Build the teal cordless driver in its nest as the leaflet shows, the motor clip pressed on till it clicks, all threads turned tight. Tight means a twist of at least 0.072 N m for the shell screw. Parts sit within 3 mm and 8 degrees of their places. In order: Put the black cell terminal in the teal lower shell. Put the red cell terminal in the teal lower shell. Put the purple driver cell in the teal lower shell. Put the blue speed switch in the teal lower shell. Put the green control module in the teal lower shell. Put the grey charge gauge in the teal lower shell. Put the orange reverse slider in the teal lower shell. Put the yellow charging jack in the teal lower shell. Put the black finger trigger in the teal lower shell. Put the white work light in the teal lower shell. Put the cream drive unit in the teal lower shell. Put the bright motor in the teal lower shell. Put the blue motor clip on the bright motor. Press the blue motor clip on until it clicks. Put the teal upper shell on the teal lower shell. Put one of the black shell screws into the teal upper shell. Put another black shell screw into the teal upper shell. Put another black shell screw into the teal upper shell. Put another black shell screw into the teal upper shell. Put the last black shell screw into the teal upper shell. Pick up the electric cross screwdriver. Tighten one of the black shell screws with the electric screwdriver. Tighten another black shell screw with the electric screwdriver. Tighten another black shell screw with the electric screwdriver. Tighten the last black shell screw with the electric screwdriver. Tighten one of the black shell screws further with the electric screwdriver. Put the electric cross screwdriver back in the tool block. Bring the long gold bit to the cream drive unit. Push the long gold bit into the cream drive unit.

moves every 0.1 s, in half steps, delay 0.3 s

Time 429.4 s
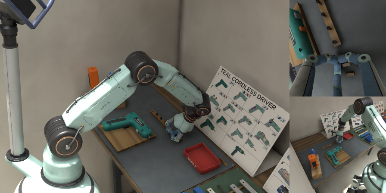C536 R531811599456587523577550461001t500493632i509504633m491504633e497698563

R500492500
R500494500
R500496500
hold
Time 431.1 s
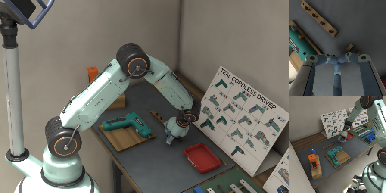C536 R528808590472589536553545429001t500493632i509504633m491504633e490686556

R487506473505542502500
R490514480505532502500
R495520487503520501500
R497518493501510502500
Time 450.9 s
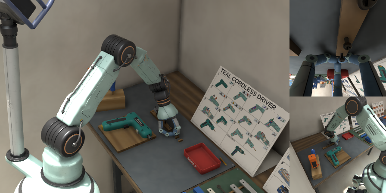C536 R534813600530587460595475516001t500491633i507505633m493504633e476692584

Ri498498498
hold
hold
R500500500
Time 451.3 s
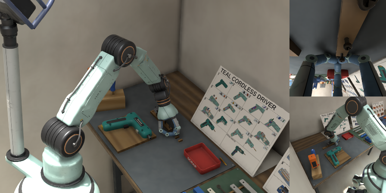C536 R534813600530587460595475516001t500492632i507505633m493504632e476692584

R500498500
R500494500
R500490500
R500488500
R500486500
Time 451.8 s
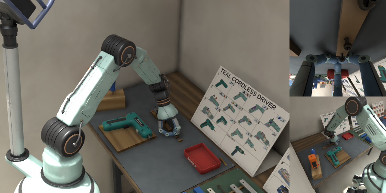C536 R534813600530587460595475516001t500492632i507505633m493504632e476692584

R500486500
R500484500
R500484500
R500484500
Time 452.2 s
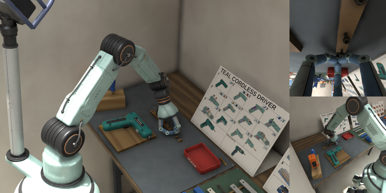C536 R534810600530587460595475516001t500492632i507505633m493504632e475690583

R500488500
R500490500
R500492500
hold
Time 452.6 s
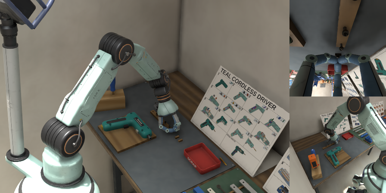C536 R534807600530587460595475516001t500492632i507505633m493504632e474688582

hold
hold
R500492500
R500482500499498503500
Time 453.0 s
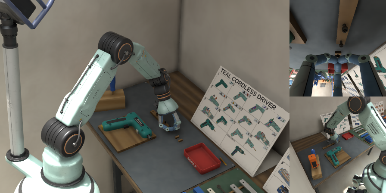C536 R534805600530587460595475516001t500492632i507505633m493504632e474688581

R494472502498492511500
R488468502495484526500
R484474504493474537500
R482484505494468545500
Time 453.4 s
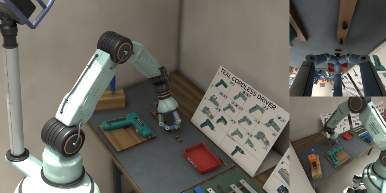C536 R534802600529587460596477518001t500492632i507505633m493504632e473687581

R480490503495464549500
R478492504496464551500
R479492506498464550500
R479494506501464549500
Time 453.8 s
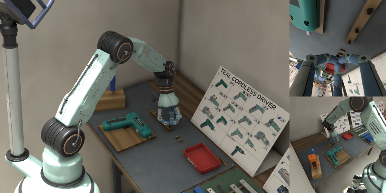C536 R530797601511591460593506537001t500492632i507505633m493504632e474685579

R478496504506464549500t500501499i498497498
R478498504508464550500
R479500506510464550500
R478502504510466550500
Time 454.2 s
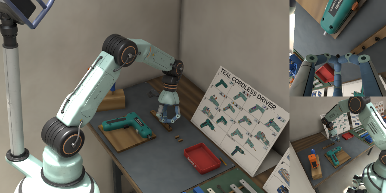C536 R524796602488591459571537560001t500492632i507505633m493504632e478689579

R478504504515468550500
R478506504517468549500
R480506503519468549500
R480508503520472546500
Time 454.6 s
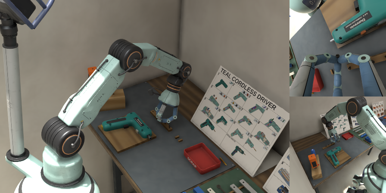C536 R518796603465585460536551578001t500491632i508504633m493504632e483695581

R482506505519478540500
R484504504517482532500
R490504502511488524500
R494504500508492514500
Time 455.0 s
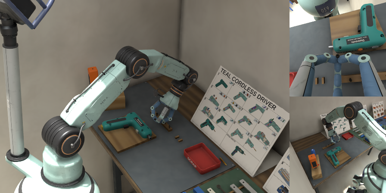C536 R513797604445574462499545589001t500491632i508504633m493504632e488703582

hold
hold
R498500501500500500500
R500500500
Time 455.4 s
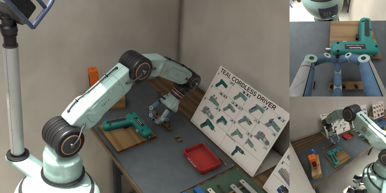C536 R511797605437568463485537592001t500491632i508504633m493504632e491708583

hold
R497500499498500501500
R495500498499500503500
R492502495498500505500
R488504492498500505500
R486504490496500506500
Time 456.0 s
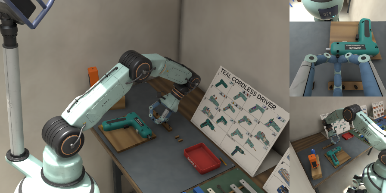C536 R511797605437568463485537592001t500491632i508504633m493504632e491708583

R483502489496500506500
R483506489496500506500
R486506492498500505500
R491508493
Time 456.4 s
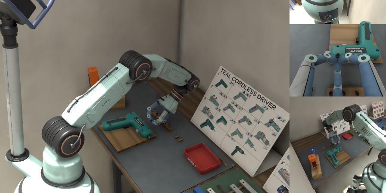C536 R508798603434565461484538591001t500491632i508504633m493504632e491709583

R493508494
R495506498
hold
hold
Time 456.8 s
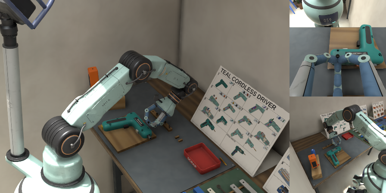C536 R505799601432562460482539590001t500491632i508504633m493504632e491709583

hold
R499502498
hold
R500504500
hold
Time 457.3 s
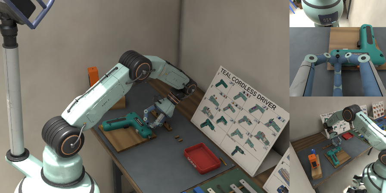C536 R505800601432562460482539590001t500491632i508504633m493504632e491709583

R500504500
R500504500
hold
R500502500
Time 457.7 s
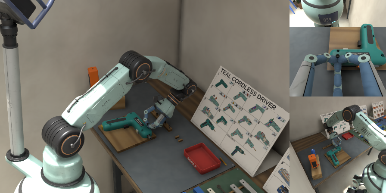C536 R505800601432562460482539590001t500491632i508504633m493504632e491709583

R500502500
R500502500
R503502501
hold
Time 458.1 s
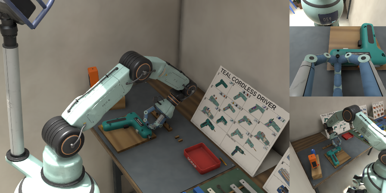C536 R504801601432562460482539590001t500491632i508504633m493504632e491709583

R500502500
hold
R500502500
R500502500
R500504500
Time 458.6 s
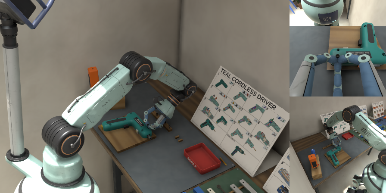C536 R505802601432562460482539590001t500491632i508504633m493504632e492710584

hold
hold
R500502500
hold
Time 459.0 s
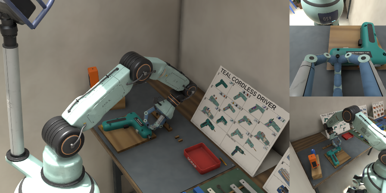C536 R505802601432562460482539590001t500491632i508504633m494504632e492710584

hold
hold
hold
hold
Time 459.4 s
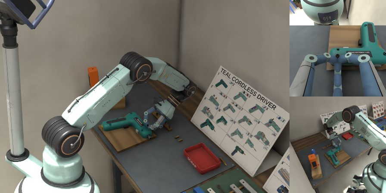C536 R505802601432562460482539590001t500491632i508504633m494504631e492710584

hold
R500502500
hold
hold
R500502500
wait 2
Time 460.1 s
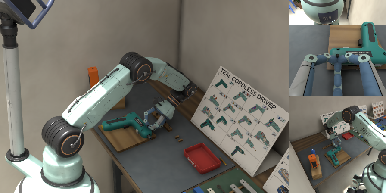C536 R505803601432562460482539590001t500491632i508504633m494504631e492711584

hold
R498500501498500501500
hold
hold
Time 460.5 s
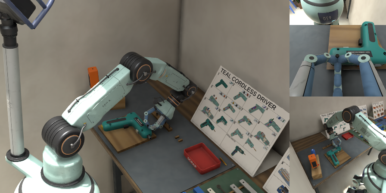C536 R505803601432562460482539590000t500491632i508504633m494504631e492711584

R498500501
hold
hold
hold
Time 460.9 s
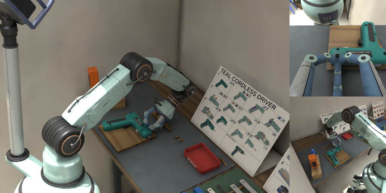C536 R505803601432561460482540590001t500491632i508504633m494503631e492711584

R500502500
hold
hold
R501500502
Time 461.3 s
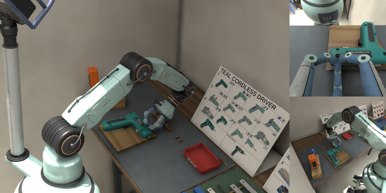C536 R505803601432561460482540590001t500491632i508504633m494503631e492711584

hold
hold
hold
Rt500501500i499499499m501500500
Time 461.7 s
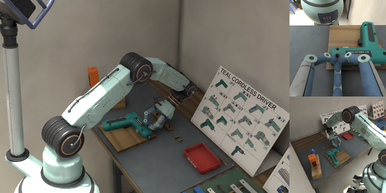C536 R505803601432561460482540590001t500491632i508504633m494504631e492711584

Rt500499500i499500500m500499500
Rt500498500i502501500m498501500
Rt500495500i504502500m496502500
Ri504503500m495503501
hold
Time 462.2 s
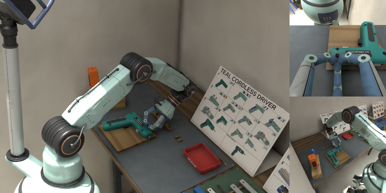C536 R505803601432561460482540590001t500491633i508504633m494504631e492711584

Rm497502501
hold
Rm498502501
hold
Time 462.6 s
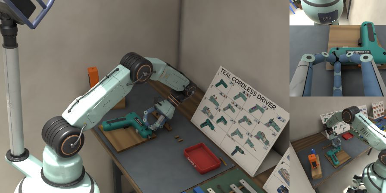C536 R505803601432561460482540590010t500486633i512506633m490506632e492711584

hold
hold
R503496501
R508490503
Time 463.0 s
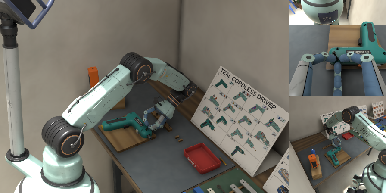C536 R505803601432561460482540590012t500486633i512507633m488507632e492711584

R510478505
R508470505504500499500
R504464500514494491500
R497466493525488482500
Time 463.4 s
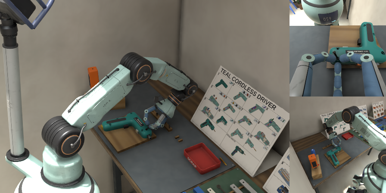C536 R506801602432561460482540590013t500486633i512507633m488508632e492711584

R491474486536482471500
R485486484541478467500
R485490484541474463500
R485492482541472461500
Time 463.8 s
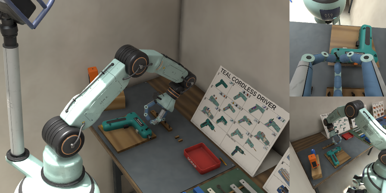C536 R506794601441573465480529594013t500486633i512507633m487508633e488701581

R485496482538470460500
R487500482534472461500
R488502485527476464500
R489504489521480471500
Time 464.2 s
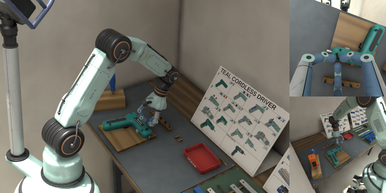C536 R504793598470594482466507594013t500486633i512507633m487508633e473679570

R493504492514486480500
R496502495508492486500
R499500498503496492500
hold
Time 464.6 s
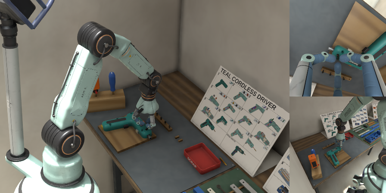C536 R502794596495600498450499587013t500486633i512507633m487508633e459667560

hold
R501500502501500497500t500501500i499500500m500499500
R501502502504500494500t500503499i496498498m503498498
R501500502509500490500t500501500i499500500m500499500
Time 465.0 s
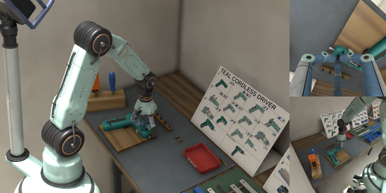C536 R502794595500600500448500585013t500486633i512507633m487508633e457666558

R501500502512500487500t500503498i496497497m504497497
R501500504514500482500t500500501i501500501m500500501
R502500506517502478500
R502502506519502478500t500499501
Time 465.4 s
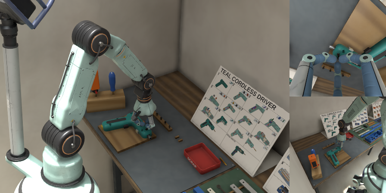C536 R502794596506600505448499585009t500488632i510506632m489506632e455665557

R502502506519500478500
R502502506517500478500
R502500506516502479500
R501500504514500482500
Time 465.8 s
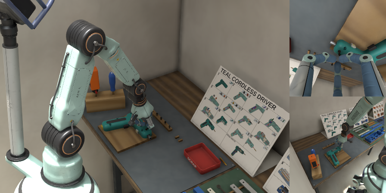C536 R503794597521596518448496585009t500488633i511506633m489506632e451662554

R501502502511500485500
R501502502509500490500
R501500502507500495500
R503500501504500500500
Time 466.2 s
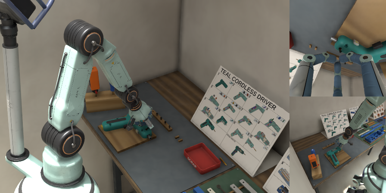C536 R504794599535589529447493585009t500488633i511506633m489506632e450662553

R502500499504498505500
R502502499507498508500
R502502499508496510500
R502502499509496512500
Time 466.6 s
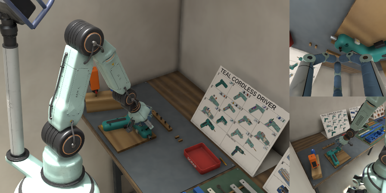C536 R504794599537587533447491584009t500488633i511506633m489506632e450662554

R500504500511496511500
R499504498509496512500
R499504498505496509500
R500502500504498505500
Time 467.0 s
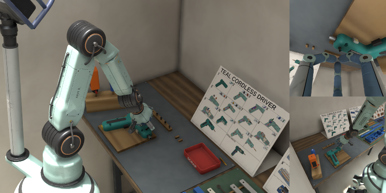C536 R504795599530587539446481582009t500488633i511506633m489506632e452662553

hold
hold
Rm507496501
Rm504498502
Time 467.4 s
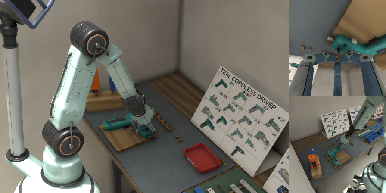C536 R504795599524587544445475580009t500488633i511506633m489506632e454663553

Rm503498503
Rm499501504
Rm498502505
Rm497502505
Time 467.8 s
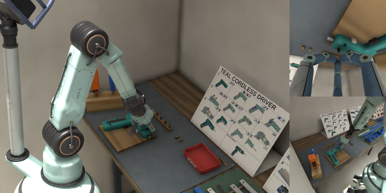C536 R504795599524587544445475580006t500488633i511506633m493504635e454663553

Rm496502505
Rm496502505
Rm496502505
Rm496502504
hold
Rm498501501
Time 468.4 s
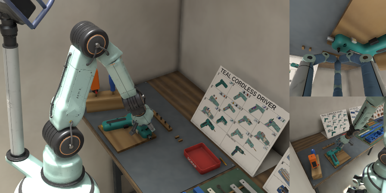C536 R504795599524587544445475580010t500488633i511506633m488507642e454663553

Rm504498491
R501502502m505497486
R500506504m504498488
R500514506
R503518507
R503518507
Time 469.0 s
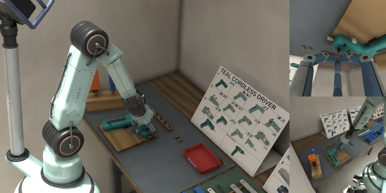C536 R504795599524587544445475580010t500488633i511506633m488507639e455663553

R502518506
R501514502
R500508500
hold
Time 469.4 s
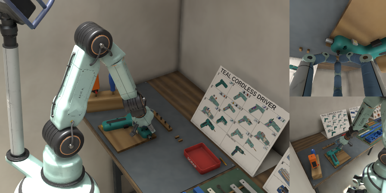C536 R505799601524587544445475580009t500488633i511506633m489506633e458665555

hold
hold
hold
R500502500
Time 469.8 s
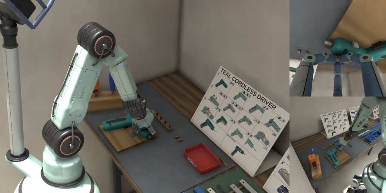C536 R505801601524587544445475580009t500488633i511506633m489506633e460666557

R500504500
R500506500
hold
R500500500
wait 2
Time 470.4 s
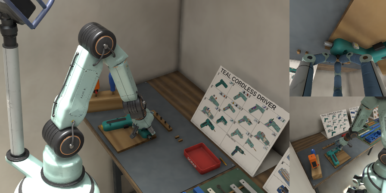C536 R505802601524587544445475580009t500488633i510506632m489506633e460666557

hold
hold
hold
hold
